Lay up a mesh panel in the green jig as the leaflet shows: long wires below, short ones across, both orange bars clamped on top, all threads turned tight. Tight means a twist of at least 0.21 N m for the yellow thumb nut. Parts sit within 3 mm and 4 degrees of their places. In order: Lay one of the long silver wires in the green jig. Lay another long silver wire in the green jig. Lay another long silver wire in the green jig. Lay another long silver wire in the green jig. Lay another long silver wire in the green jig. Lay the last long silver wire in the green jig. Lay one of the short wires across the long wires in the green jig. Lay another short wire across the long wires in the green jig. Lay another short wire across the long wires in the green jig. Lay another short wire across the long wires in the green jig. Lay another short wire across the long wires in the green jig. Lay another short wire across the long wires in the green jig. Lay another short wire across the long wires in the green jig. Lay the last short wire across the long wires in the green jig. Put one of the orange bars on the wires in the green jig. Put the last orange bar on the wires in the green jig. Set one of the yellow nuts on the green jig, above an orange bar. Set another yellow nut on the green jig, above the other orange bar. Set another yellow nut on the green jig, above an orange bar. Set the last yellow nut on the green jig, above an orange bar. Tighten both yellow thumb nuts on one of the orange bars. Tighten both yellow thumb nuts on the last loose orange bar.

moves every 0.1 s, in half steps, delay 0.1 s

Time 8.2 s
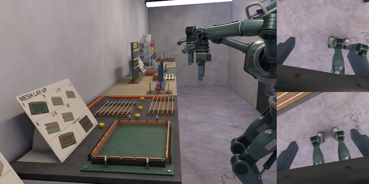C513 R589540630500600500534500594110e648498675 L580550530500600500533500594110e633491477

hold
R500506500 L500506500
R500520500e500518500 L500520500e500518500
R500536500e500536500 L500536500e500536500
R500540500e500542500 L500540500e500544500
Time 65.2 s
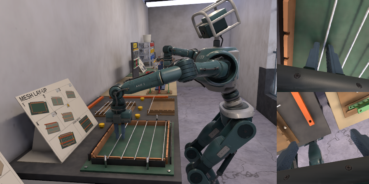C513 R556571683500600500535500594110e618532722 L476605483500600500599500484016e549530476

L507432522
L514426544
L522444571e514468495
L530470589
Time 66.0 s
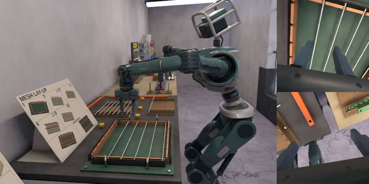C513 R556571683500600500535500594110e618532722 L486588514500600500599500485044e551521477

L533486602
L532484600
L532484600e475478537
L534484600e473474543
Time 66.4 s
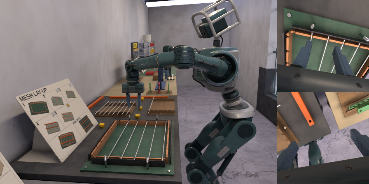C513 R556571683500600500535500594110e618532722 L493584536500600500599500485044e546516483

L534484600e470478550
L532484600e471478555
L532486600
L532484600500500500500
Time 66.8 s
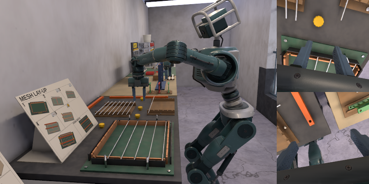C513 R556571683500600500535500594110e618532722 L500581558500600500599500485044e540511495

L534486600
L532484600e476480575
L532484600e482478578
L534484600e485482583
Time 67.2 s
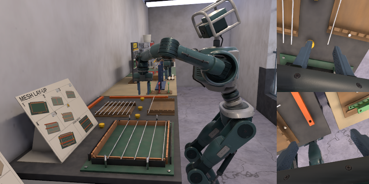C513 R556571683500600500535500594110e618532722 L507577580500600500599500485044e535507511

L534484600e489486584
L532484600e492490585
L532484600e496492587
L531486594e501496584
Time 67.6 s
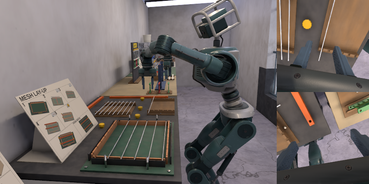C513 R556571683500600500535500594110e618532722 L515574602500600500599500485044e533505530

L525488576e504496571
L517492551
L508496527
hold
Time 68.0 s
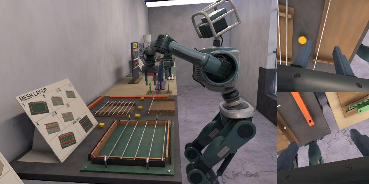C513 R556571683500600500535500594110e618532722 L519572614500600500599500485044e533504541

hold
hold
L500520500500498500474
L498544500
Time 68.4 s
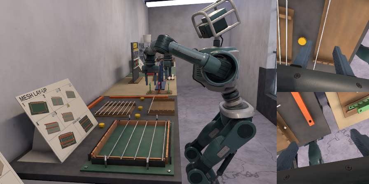C513 R556571683500600500535500594110e618532722 L519572614500600500599500485043e533504541

L499570498
L499586498500502500500e488534509
L500596498
L500590500
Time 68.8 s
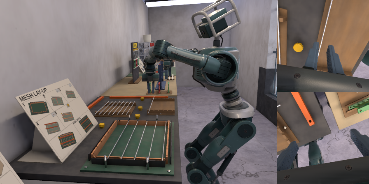C513 R556571683500600500535500594110e618532722 L519591614500600500599500485018e530513543

L500574500
L498556500
L498544500
L500536500e498514508
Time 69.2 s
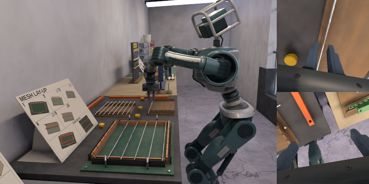C513 R556571683500600500535500594110e618532722 L519605614500600500599500484018e528521544

L500520500
hold
hold
L500500500500500500482
hold
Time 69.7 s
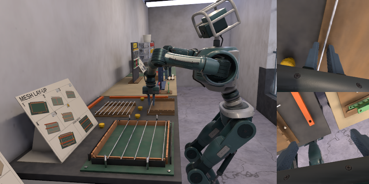C513 R556571683500600500535500594110e618532722 L519607614500600500599500485018e528521545

hold
hold
hold
hold
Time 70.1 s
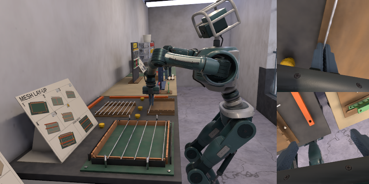C513 R556571683500600500535500594110e618532722 L519607614500600500599500485003e528521545

L498476500
L497452495
L491434477
L483430457e506458450
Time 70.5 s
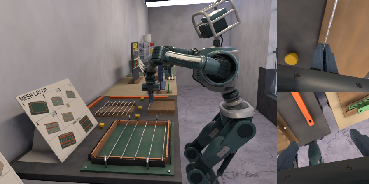C513 R556571683500600500535500594110e618532722 L518599612500600500599500485003e529517542

L471452430e504468431
L462482409e503486418
L457500402e504498415
L457500402e508502415
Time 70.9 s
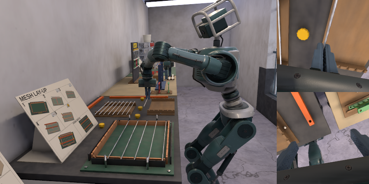C513 R556571683500600500535500594110e618532722 L510592594500600500599500485003e530513525

L459500402e511504420
L457500402e516504422
L457500404e519506428
L457500402e520510431
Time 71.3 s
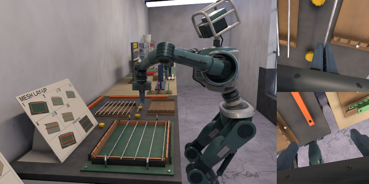C513 R556571683500600500535500594110e618532722 L501592572500600500599500484003e533514508

L459500402e521512435
L457502402500500500500e522512441
L455502401e522510450
L457500404
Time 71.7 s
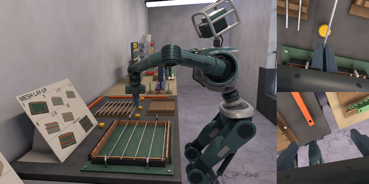C513 R556571683500600500535500594110e618532722 L492593551500600501599500484003e538516495

L459500404
L459500402
L457500402e518514469
L457500404e513510478
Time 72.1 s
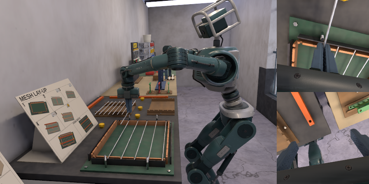C513 R556571683500600500535500594110e618532722 L483593530500600500599500484003e542520486

L457500404e510510484
L457500402e507510489
L457500402
L457500402
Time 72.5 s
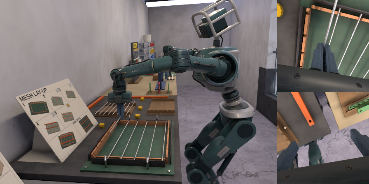C513 R556571683500600500535500594110e618532722 L474593508501600500599500484003e543523484

L457502404
L460500408
L468500427
L477500449
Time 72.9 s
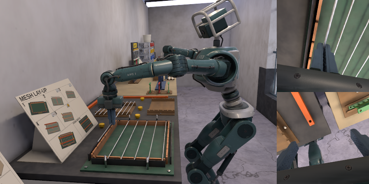C513 R556571683500600500535500594110e618532722 L466593489501600501599499485003e540528487

L488500474
hold
hold
hold
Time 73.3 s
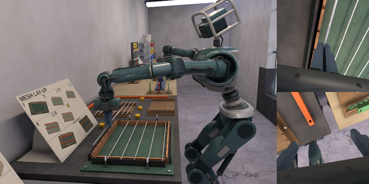C513 R556571683500600500535500594110e618532722 L464593486500600500599500484003e539529489

L500518498
L500538498e502510500
L503548497e498514501
L500544498
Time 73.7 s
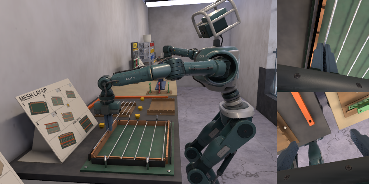C513 R556571683500600500535500594110e618532722 L464600485500600500599500485003e538531489

L500534500
L498522501
L498516501500500502500
L498516501
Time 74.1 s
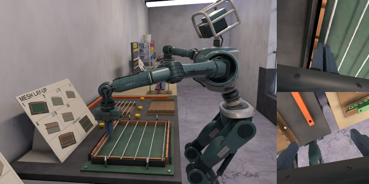C513 R556571683500600500535500594110e618532722 L464605485500600500599500484003e538534490

hold
L500502500500500500510
L502500499
hold
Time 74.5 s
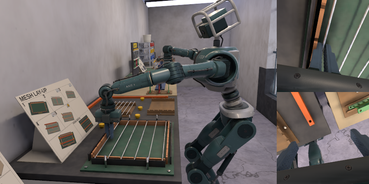C513 R556571683500600500535500594110e618532722 L465607485500600500599500485011e538535489

L496500499
hold
hold
L496476501
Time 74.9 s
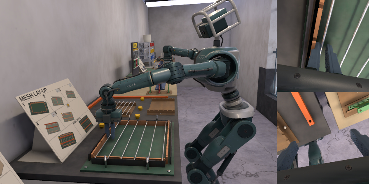C513 R556571683500600500535500594110e618532722 L465607485500600500599500485012e538535489

L497452503501500502532
L505424522
L514412546e522444476
L528436574500502500500e523450481
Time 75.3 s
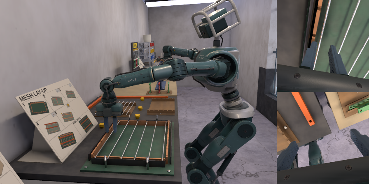C513 R556571683500600500535500594110e618532722 L467594490499600500599501485035e541527485

L544476584e523468479
L548490593e523474483
L549488596
L547490597
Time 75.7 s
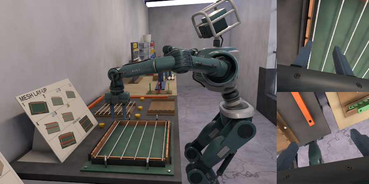C513 R556571683500600500535500594110e618532722 L475590506499600500599501484044e545522482

L547490595
L547490595e495482513
L547490595e491476521
L547490595
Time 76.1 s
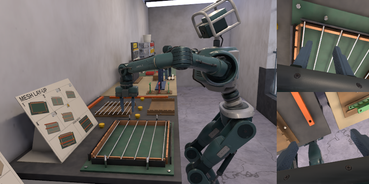C513 R556571683500600500535500594110e618532722 L486588530499600500599501484044e545517484

L546490593
L546492595
L546492595e480478542
L547490595
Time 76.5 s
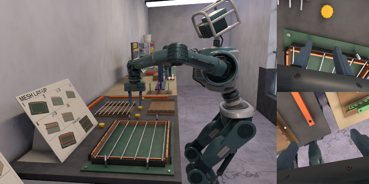C513 R556571683500600500535500594110e618532722 L495586548500600500599500484044e542515489

L547488595
L548490593
L546492593e479482565
L546492595e481478572
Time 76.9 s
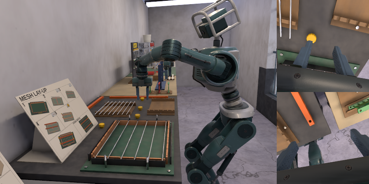C513 R556571683500600500535500594110e618532722 L506584571500600500599500484044e536509504

L546490595500500500500
L544490593
L543490588
L534492572e494490560
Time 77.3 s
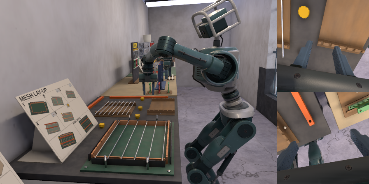C513 R556571683500600500535500594110e618532722 L515582589500600500599500484044e533507516

L525496549e500490545
L513498524
hold
hold
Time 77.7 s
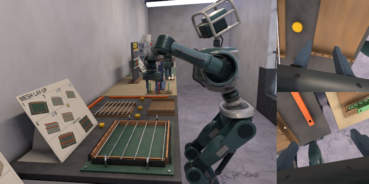C513 R556571683500600500535500594110e618532722 L519581598500600500599500484044e533505526

L498500500
hold
B508501500
B523502501
B539504501
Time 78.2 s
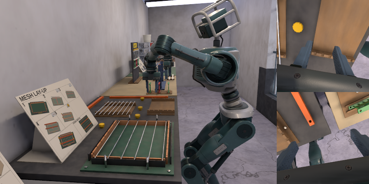C513 R555571683500600500535500594110e614532722 L518581598499600500599501484044e529505526

B550505501
B554506501
B551505502
B543504502
